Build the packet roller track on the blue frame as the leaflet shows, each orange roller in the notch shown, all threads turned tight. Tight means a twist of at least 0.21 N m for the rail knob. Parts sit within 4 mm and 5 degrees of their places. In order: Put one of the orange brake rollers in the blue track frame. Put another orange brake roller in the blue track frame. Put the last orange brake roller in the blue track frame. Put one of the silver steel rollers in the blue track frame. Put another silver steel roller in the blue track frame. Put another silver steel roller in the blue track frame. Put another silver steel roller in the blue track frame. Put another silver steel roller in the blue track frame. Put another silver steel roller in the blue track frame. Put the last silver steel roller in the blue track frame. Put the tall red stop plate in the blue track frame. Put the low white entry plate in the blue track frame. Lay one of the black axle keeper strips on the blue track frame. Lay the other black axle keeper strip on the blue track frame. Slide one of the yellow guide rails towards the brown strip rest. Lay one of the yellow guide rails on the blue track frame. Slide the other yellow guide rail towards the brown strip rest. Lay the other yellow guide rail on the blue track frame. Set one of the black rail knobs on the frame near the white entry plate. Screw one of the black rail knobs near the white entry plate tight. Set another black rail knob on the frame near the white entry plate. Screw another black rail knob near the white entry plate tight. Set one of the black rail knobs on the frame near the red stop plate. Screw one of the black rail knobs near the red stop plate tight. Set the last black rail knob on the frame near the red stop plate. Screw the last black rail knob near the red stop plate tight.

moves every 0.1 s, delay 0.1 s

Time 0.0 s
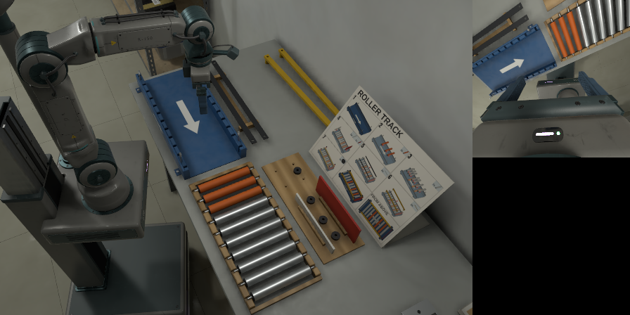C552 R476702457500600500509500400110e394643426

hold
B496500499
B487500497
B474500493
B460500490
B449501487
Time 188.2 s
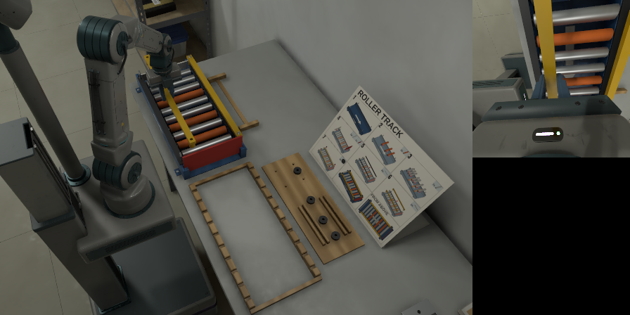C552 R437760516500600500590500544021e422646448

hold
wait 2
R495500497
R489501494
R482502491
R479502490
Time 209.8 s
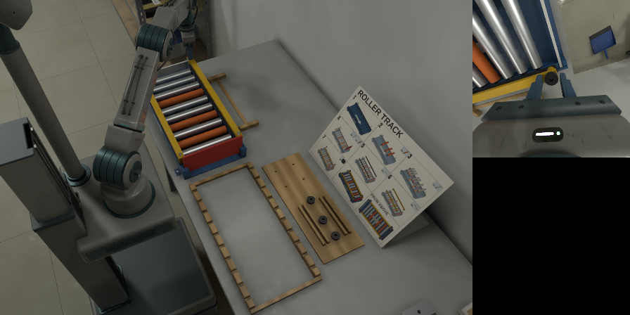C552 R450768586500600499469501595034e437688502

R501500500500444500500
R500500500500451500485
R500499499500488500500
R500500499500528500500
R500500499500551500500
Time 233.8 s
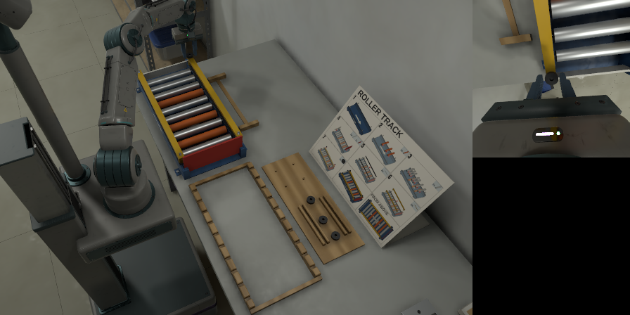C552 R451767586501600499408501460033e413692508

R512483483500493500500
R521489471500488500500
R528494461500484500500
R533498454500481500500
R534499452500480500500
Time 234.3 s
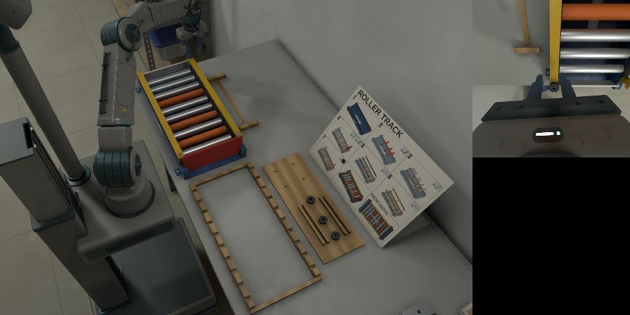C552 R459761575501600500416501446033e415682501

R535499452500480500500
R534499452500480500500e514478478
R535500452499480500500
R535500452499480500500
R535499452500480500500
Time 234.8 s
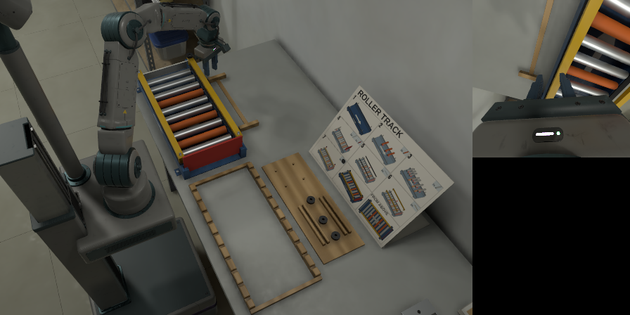C552 R476761551501600500440500420033e422669489

R535499452500480500500
R534500452500480500500
R535500452499480500500
R535499452500480500500
R535500452500480500500
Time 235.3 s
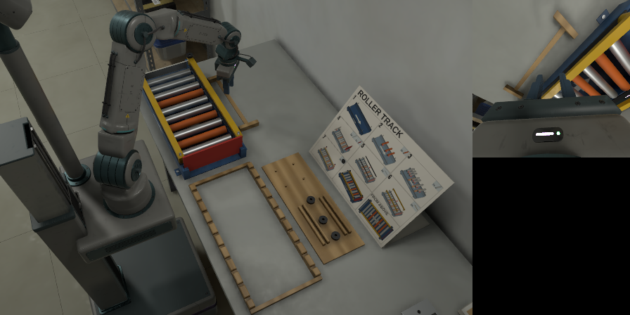C552 R494761526500600500472500404033e432661477

R535500452500481500500
R535500452499480500500
R535499452499480499500
R534500452500480500500e518498485
R534500452500480500500
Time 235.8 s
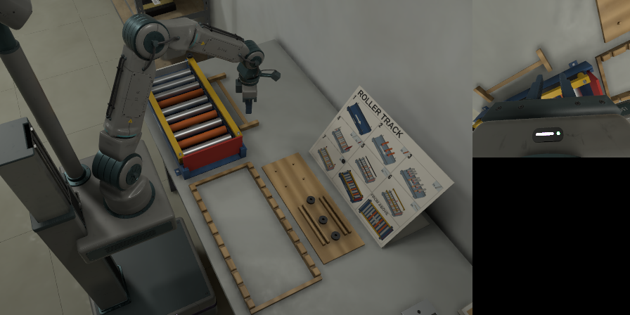C552 R511760501500600499507499400033e443658467

R535500452500480500500
R535500452500480500500
R535500452500480500500
R535500452499480499500
R535500452499480499500
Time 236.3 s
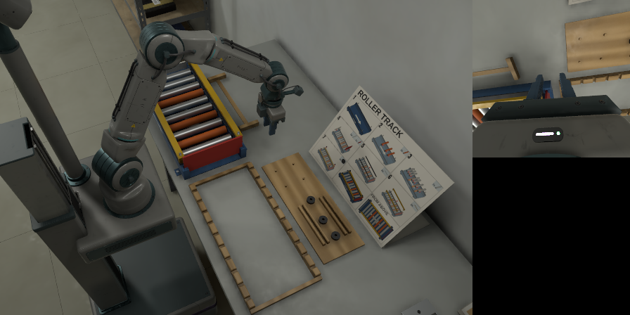C552 R530761474499600500544500410033e456659456

R534500452500480500500
R534500452500480500500
R535500452500480500500
R535500452500480500500
R535500453500481500500
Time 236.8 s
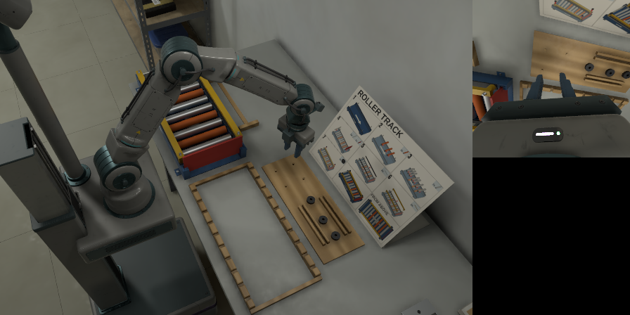C552 R546761452499600499570500429033e467663448

R533501455500481499500
R527505462500484499500
R521510470500488500500e519515488
R513514483500493500500
R506515493500496500500
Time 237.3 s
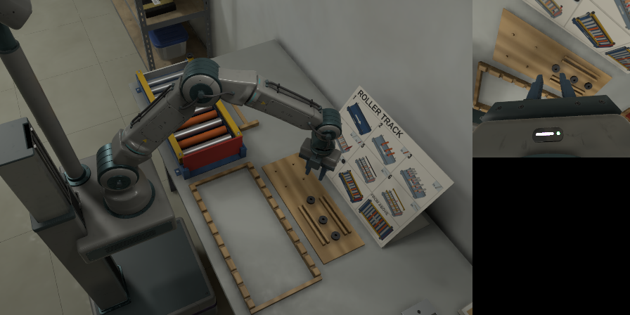C552 R561763431499600499588500453033e480671438

R501511498
R501506499
hold
hold
hold
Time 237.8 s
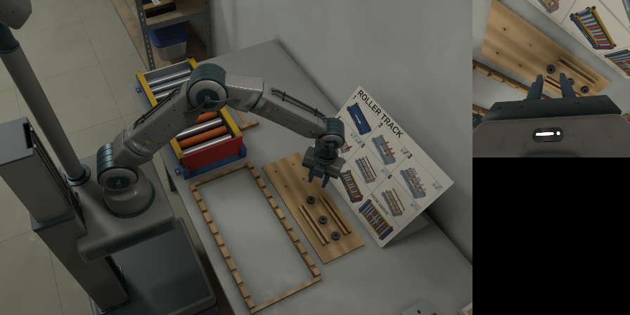C552 R563767429499600499590501456033e483673437

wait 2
R498507497
R496516495
R495528493
R496534494
R497535495
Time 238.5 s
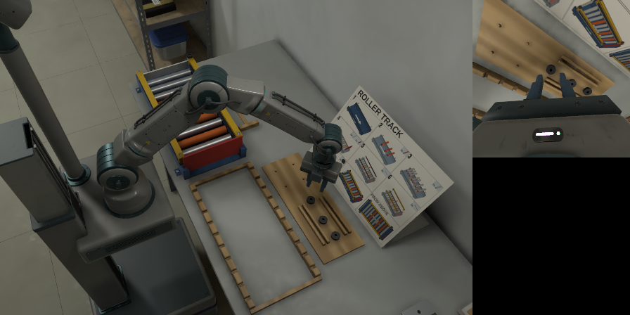C552 R562773428499600499590501456033e484675437

R498531497
R499526499
R500520500
R500512500
hold
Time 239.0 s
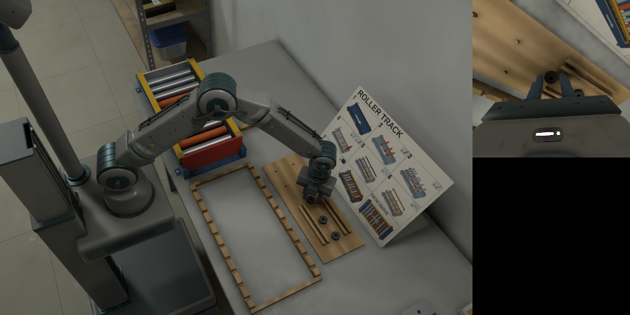C552 R560788426499600499590501456033e488680436

hold
R500499500500500499483
hold
R499500500500500500500
hold
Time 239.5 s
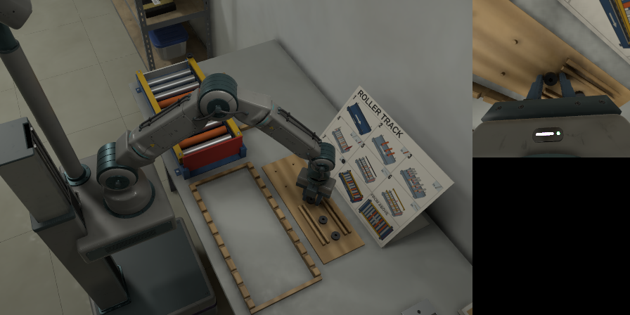C552 R561789426500600499590500456033e488680436

R500500500
hold
hold
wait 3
R500492500
R500482500
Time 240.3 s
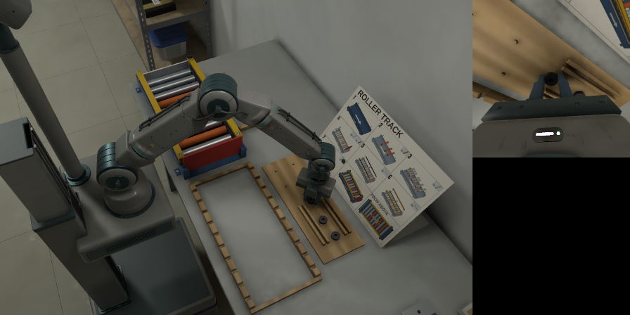C552 R560789426500600499590500456027e489680436

R500467500
R499458501
R496452503500498500500
R491453508500496500500e478479504
R482461515500493500500
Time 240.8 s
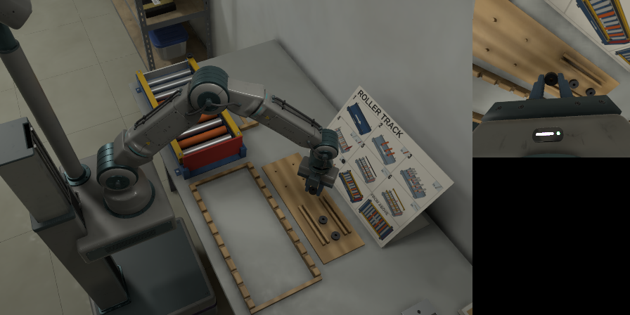C552 R560770427500600499590500457027e480670436

R473472523500489501500
R464485530500485501500
R459494535500483501500
R456499538500482500500
R455499538500482500500
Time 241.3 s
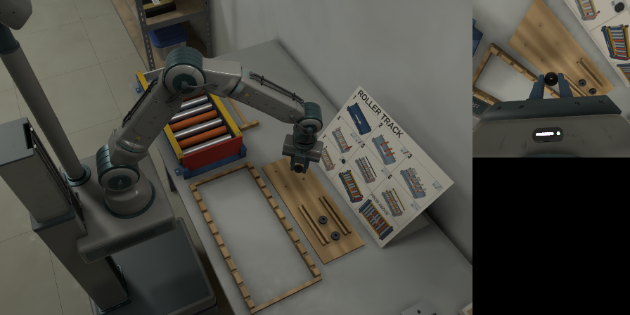C552 R546760439500600500597500476027e467661439

R455499537500481500500
R456500537500481501500
R456500538500482501500
R456500538500482500500
R455499538500482500500
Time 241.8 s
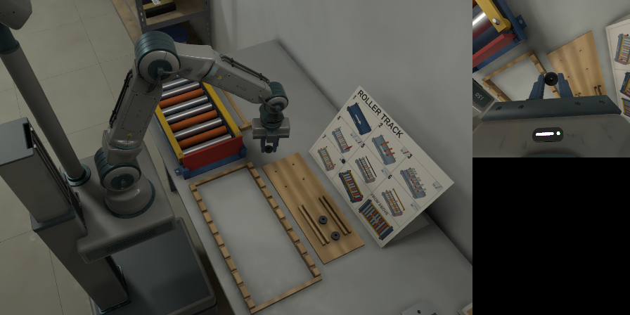C552 R523760459500600499600500509027e452653441

R455500538500481500500
R456500538500481501500
R456500537500482501500
R456500537500482500500
R455500537500482500500
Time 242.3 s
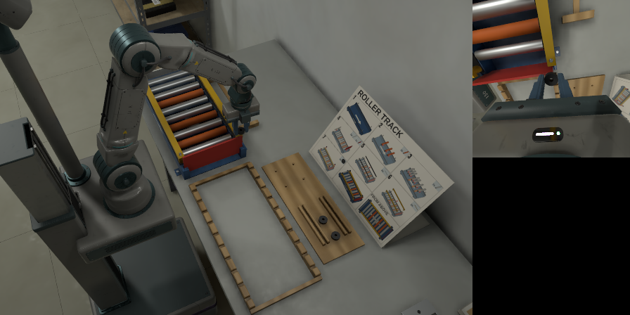C552 R501760478500600499591501540027e440648442

R455500537500482500500
R456500537500482501500
R456499538501481501500
R455500538501481501500
R455500538500482500500
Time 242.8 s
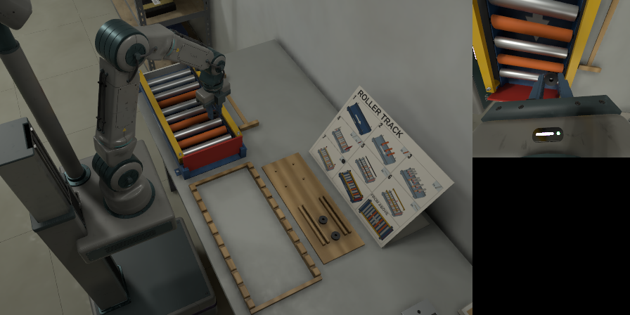C552 R476760499500600499571500570027e432647445

R456500538500482500500
R456500538500482500500
R455500537500481501500e493503518
R455500537500481501500
R456500538501482500500
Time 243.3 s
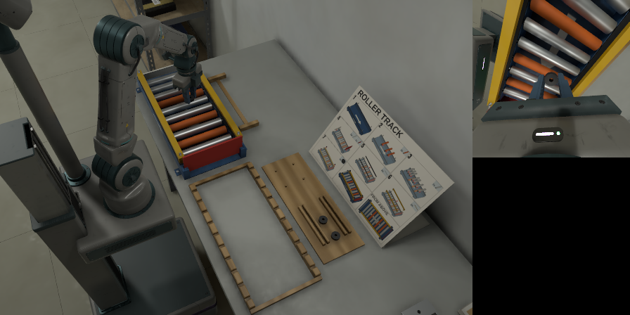C552 R453760519500600499545501589027e429649454

R456500538501482500500
R455500537501482500500
R455500538500481500500
R456499538500482500500
R456500538500482501500
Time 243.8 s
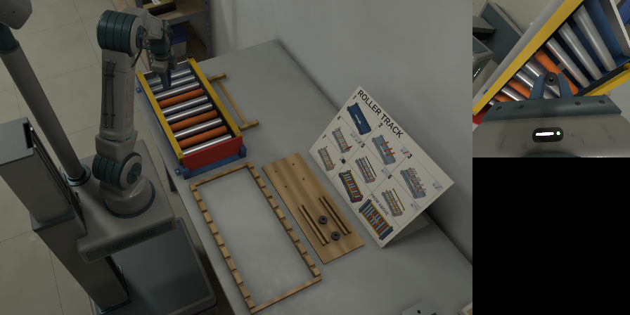C552 R433760536501600499517501599027e428652463

R456500537501482501500
R456500537501482500500
R458500535500482500500
R464501530500485500500
R472503523501489500500
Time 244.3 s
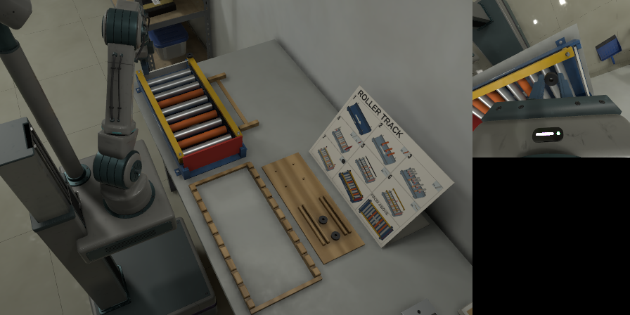C552 R410760555501600499485501599027e425661479

R483507514501493500500
R492511507
R498509502500499501500
R500504500
R500501500
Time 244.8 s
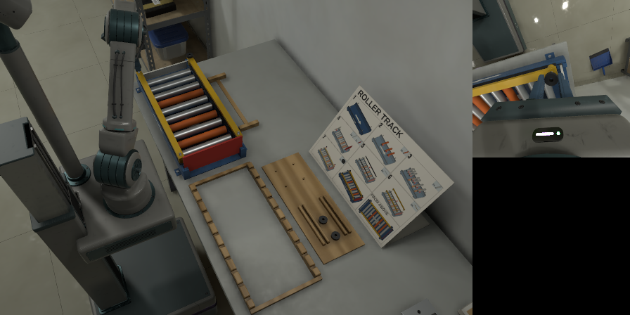C552 R402764562500600499474501596027e423666486

hold
hold
hold
hold
R500503500
R500506500
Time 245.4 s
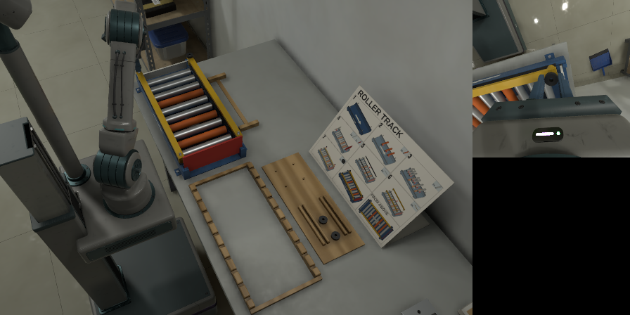C552 R402765562500600500474500596027e423666486

R500508500
R500507500
hold
R501502499
hold
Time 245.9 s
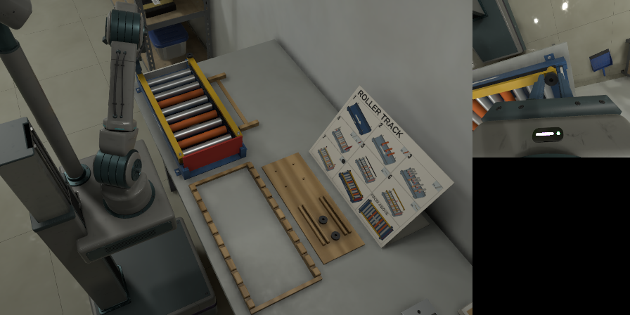C552 R402768563500600500474501596027e423667488

R500501500
R500500500
hold
hold
R500500500500522499500
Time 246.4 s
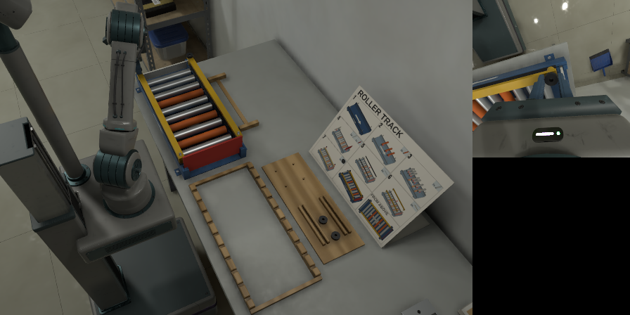C552 R402768562500600500474500596027e423667488

R500500500500545499500
R500500500500556500500e480496497
R500500500500557500500
R500500500500557500500
R500500500500558500500
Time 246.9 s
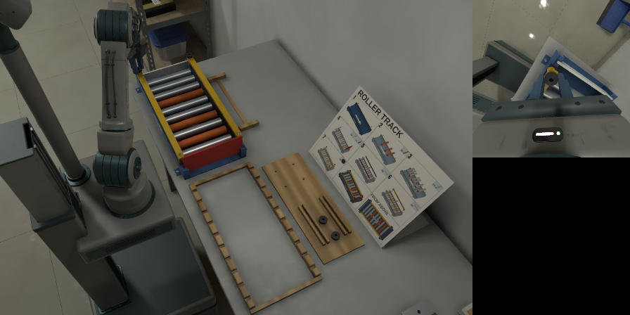C552 R402768562501600500551500586027e416666487

R500500500500558500500
R500500500500557500500
R500500500500557500500
R500500500500558500500
R500500500500558500500
